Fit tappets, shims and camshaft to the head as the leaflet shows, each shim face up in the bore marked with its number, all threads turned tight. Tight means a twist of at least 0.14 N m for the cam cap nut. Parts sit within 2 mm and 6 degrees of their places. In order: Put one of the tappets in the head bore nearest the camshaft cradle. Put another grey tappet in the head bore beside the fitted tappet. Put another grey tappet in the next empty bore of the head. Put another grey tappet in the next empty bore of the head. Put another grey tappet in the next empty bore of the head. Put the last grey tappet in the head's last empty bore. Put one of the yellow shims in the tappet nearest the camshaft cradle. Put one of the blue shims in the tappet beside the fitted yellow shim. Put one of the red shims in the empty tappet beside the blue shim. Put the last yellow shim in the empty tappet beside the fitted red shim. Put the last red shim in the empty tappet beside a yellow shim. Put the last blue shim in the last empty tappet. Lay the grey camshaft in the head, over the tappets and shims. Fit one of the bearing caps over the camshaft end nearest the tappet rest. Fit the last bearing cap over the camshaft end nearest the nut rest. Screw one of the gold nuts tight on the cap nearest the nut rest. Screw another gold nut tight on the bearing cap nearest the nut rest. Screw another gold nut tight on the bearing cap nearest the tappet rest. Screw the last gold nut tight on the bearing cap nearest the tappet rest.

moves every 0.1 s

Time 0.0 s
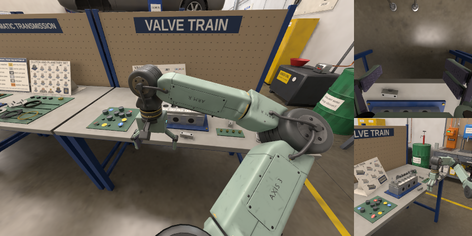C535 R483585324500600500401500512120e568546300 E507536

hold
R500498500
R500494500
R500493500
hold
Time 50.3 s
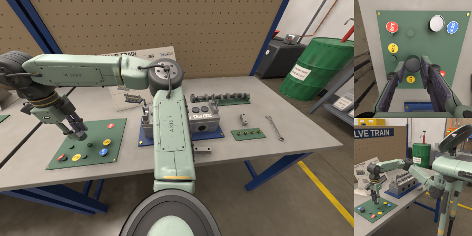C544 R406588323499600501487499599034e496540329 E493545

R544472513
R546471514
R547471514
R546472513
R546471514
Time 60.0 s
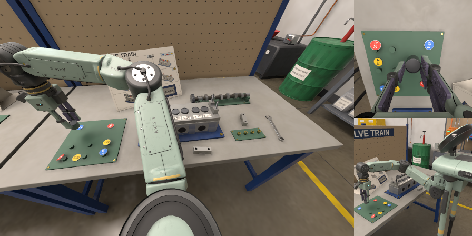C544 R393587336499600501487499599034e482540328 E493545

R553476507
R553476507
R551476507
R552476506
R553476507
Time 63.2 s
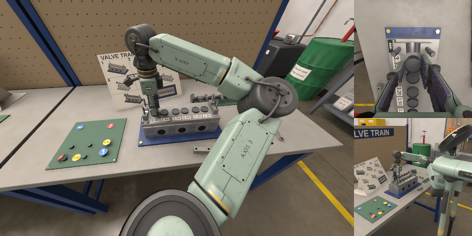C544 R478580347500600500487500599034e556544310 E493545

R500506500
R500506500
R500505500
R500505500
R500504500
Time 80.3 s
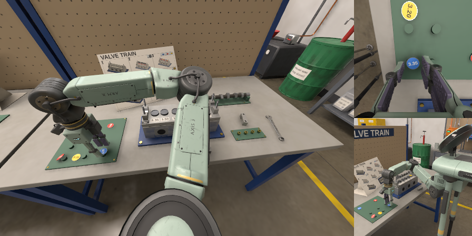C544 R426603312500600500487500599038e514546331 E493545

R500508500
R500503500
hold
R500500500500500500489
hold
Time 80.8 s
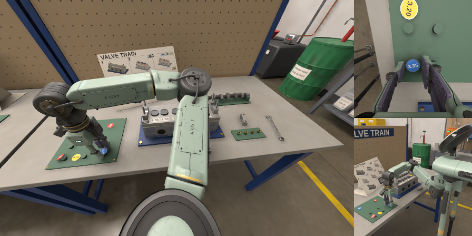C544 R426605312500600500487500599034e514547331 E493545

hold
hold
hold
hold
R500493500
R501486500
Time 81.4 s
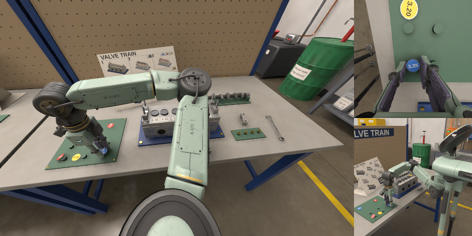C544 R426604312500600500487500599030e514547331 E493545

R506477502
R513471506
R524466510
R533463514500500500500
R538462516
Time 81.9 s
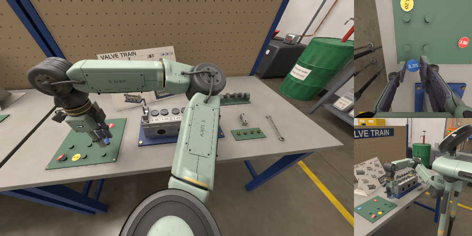C544 R435589316499600500487500599030e524542327 E493545

R539461516
R539462516
R539462516
R540463517
R542467517
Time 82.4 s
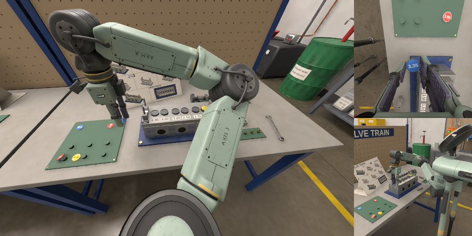C544 R455569324499600500487500599030e540540319 E493545

R546473519e531492476
R549482520e533495475
R552492522e536497471
R552502522e535501470
R553510523e534498464
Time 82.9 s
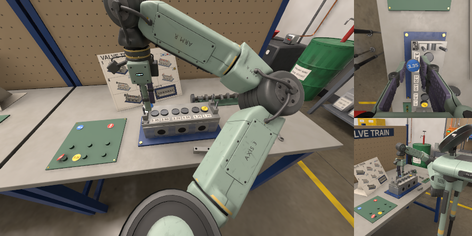C544 R479562334499600500487500599030e557539306 E493545

R552513522e530505470
R550515521e527507472
R550516521e524507473
R551517521e521507475
R549517520e517503475
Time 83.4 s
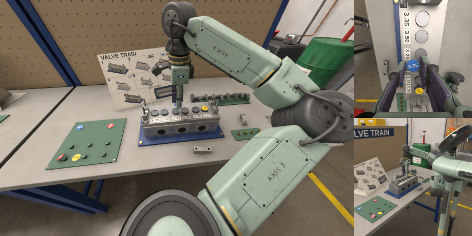C544 R506570345499600500487500599030e571542292 E493545

R546517519e514504479
R541516517e511508486
R528515512
R514515506
R503509502
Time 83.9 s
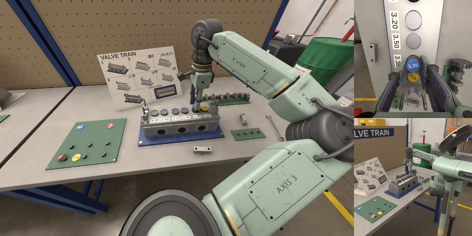C544 R523578352499600500487500599030e576546285 E493545

hold
hold
hold
R500501500
R500503500
R500505500
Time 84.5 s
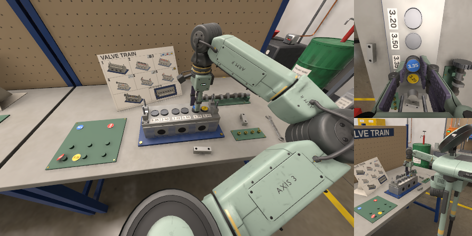C544 R523580353500600500487500599030e576547285 E493545

R500506500
R500505500
R500505500
hold
R500500500
hold
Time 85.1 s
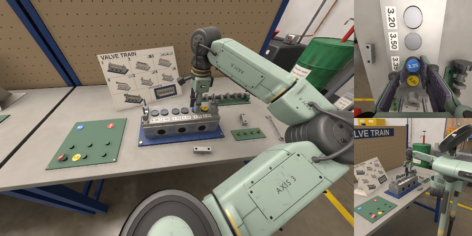C544 R523581353500600500487500599030e577548285 E493545

hold
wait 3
R500500500500500500510
R500500499500500500508
hold
R500500500
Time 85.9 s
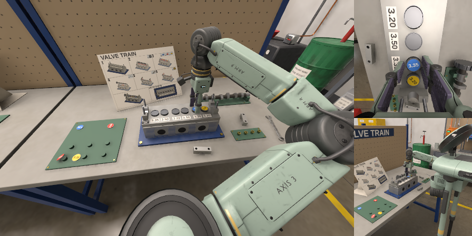C544 R523581352500600500487500599038e577548285 E493545

hold
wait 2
R500493500
R497486500
R486481499
R473480499
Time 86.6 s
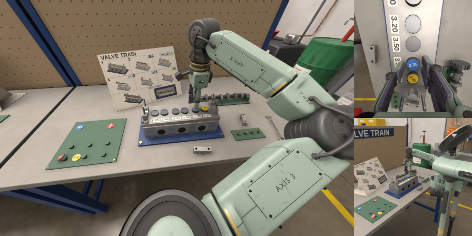C544 R519576352500600500487500599038e575545286 E493545

R459480499
R450481499
R445481499
R445481499
R446483499
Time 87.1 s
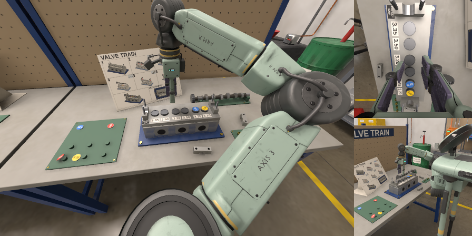C544 R494566352500600500487500599038e562535298 E493545

R446485498
R444487498e464489527
R445491499e463498530
R443497499
R443504499
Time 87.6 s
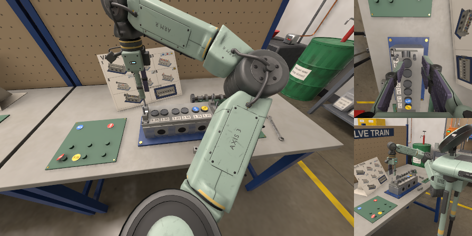C544 R465561351500600500487500599038e543530311 E493545

R446512498e463509528
R449521498e465516528
R452531499e468516524
R456536499
R458539499
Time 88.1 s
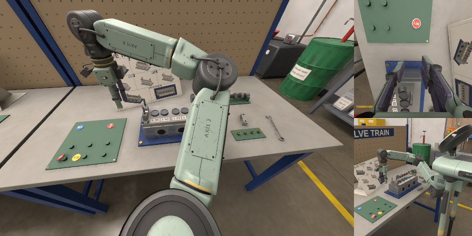C544 R440575350500600500487500599038e525535323 E493545

R459541499
R461541500
R461541499
R466538499
R471535499
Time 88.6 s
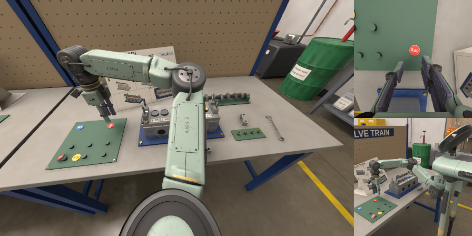C544 R421595349501600500487500599038e510543330 E493545

R483527501
R493519501
R499511501
hold
hold
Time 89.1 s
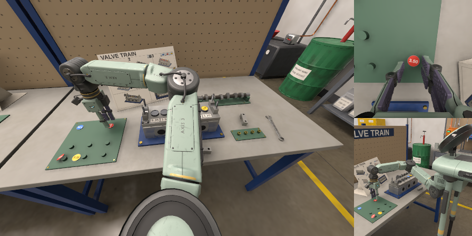C544 R418602349500600500487500599038e506547332 E493545

hold
R499505500
R498512501
R499515501
R500514500
R500508499
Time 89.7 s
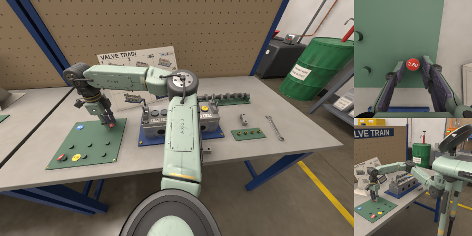C544 R418607350500600500487500599038e506549333 E493545

hold
hold
R500501500500500500489
hold
hold
hold
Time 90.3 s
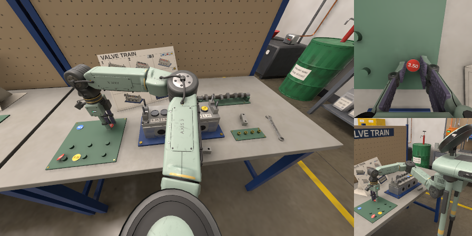C544 R417608349500600500487500599030e506550333 E493545

hold
hold
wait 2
R500493501
R501485501
R503475500
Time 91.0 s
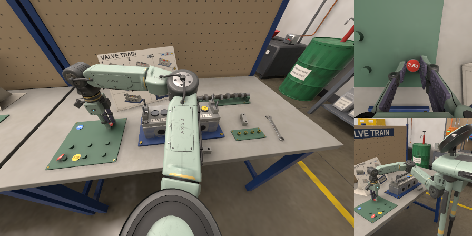C544 R418605350500600500487500599030e506548333 E493545

R508469500
R520464501
R531460500
R539459500
R541458500
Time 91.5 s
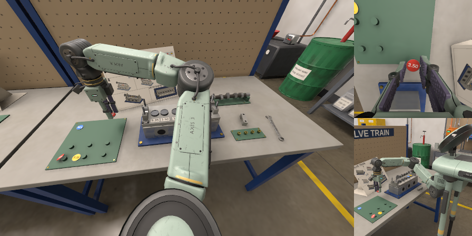C544 R429587350499600501487499599030e516540328 E493545

R541459501
R543458501
R545460501
R547463500
R550473500
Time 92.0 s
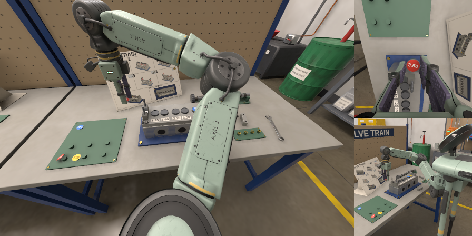C544 R449568350499600501487499599030e532533320 E493545

R554482501
R558492501
R559501501
R559510501
R557516501
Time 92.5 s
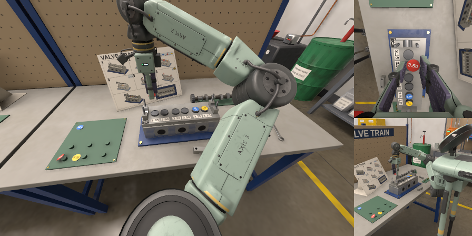C544 R480563350499600501487499599030e553537309 E493545

R556520501e538514472
R555523501e535509467
R552524501e532511468
R545523501e526510471
R531521501e517501476
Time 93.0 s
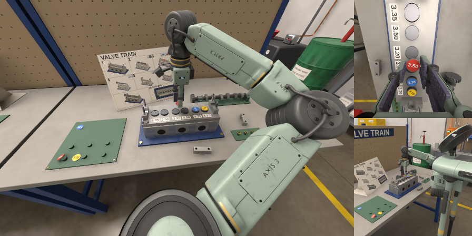C544 R504573351500600500487500599030e570544294 E493545

R516517500e509498484
R504509500
R501504500
hold
hold
hold
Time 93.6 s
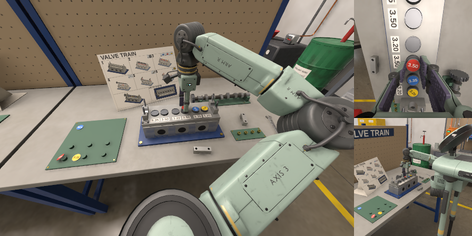C544 R511579351500600500487500599030e572544290 E493545

R499502500
R499505500
R500506500
R500505500
R500504500
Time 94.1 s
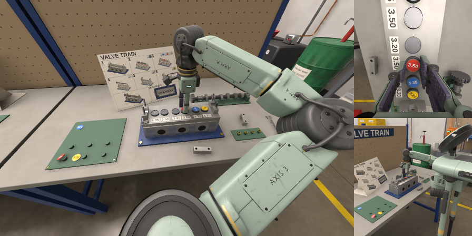C544 R511581351500600500487500599030e573545290 E493545

R500504500
hold
R500500500
hold
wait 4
R500500500500500500510
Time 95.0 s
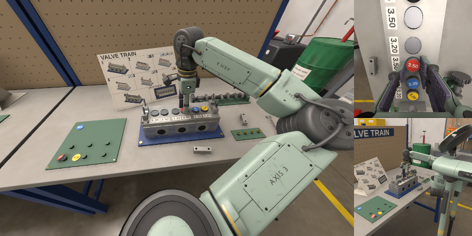C544 R511581351500600500487500599030e573545290 E493545

R500500500500500500508
hold
hold
hold
hold
R500494500
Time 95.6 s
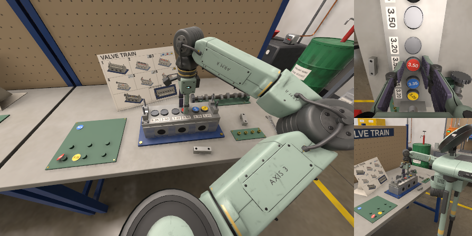C544 R511581351500600500487500599038e573545290 E493545

R498487499
R489480496
R478477491
R465475486
R457475483
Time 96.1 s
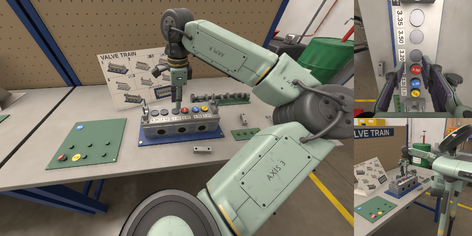C544 R500570347500600500487500599038e568539292 E493545

R453477481
R451479481
R449482480e473485519
R449487480e471492524
R449494480e470500529
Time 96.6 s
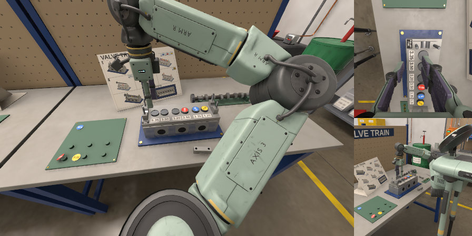C544 R475561337500600500487500599038e555529301 E493545

R448499479e468502530
R449506480e466506532
R450513480e465508530
R452521481e466508526
R454524482e464513527
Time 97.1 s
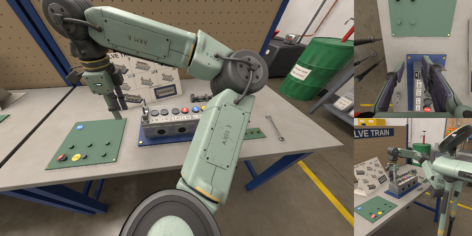C544 R449567326501600500487500599038e537532316 E493545

R454527482e463513525
R454529482
R456528482e461511518
R455528482e457516519
R454529482e456515516
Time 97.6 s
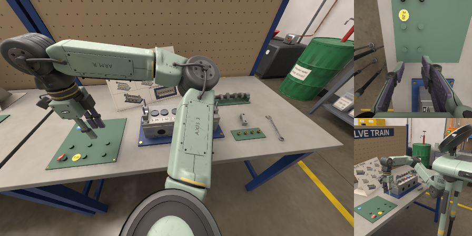C544 R426582317501600500487500599038e516538327 E493545

R455529483
R455528482
R455528483
R460527485
R467526488
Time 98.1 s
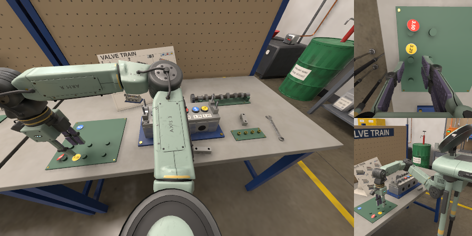C544 R406595309501600500487500599038e493542330 E493545

R479522493
R491517497
R498509500
R500503501
hold
hold
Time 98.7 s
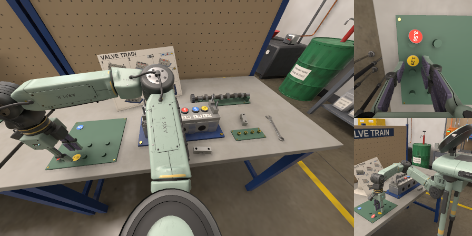C544 R400602307500600500487500599038e488544331 E493545

R500506500
R499512500
R499515500
R499513500
R500509500
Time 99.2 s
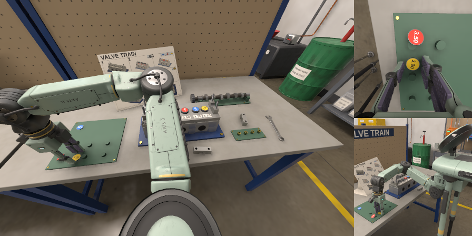C544 R400606307500600500487500599038e487547331 E493545

hold
R500501500
R500501500500500500490
hold
hold
